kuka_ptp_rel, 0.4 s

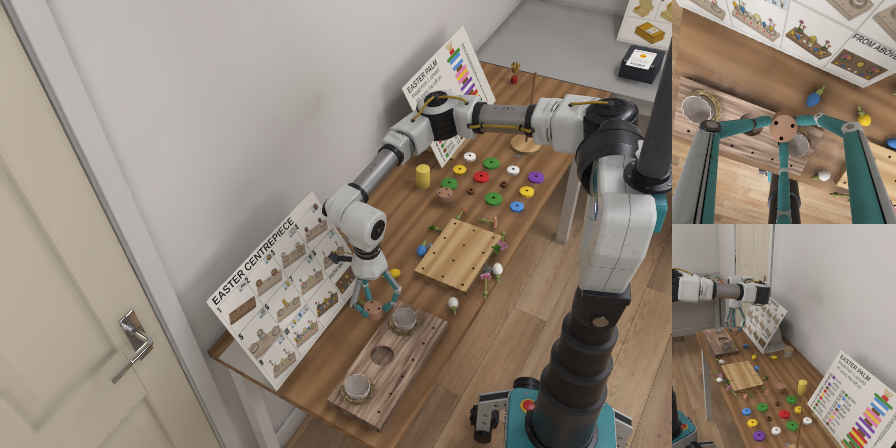R joints 81 21 -93 85 -99 83 3, 509 18 116, -1 0 -100, -47 -88 0, 42, tips 0 -28 199, 23 14 199, -23 13 199. Torso joints 401. Base. Camera 242 959 1388, 24 -67 -70, -97 -24 -10

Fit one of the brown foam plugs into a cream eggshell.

PTP_REL {A1 -0.41, A2 -14.88, A3 1.12, A4 -13.49, A5 -0.19, A6 1.14, A7 8.68}
GRIP(26.8)
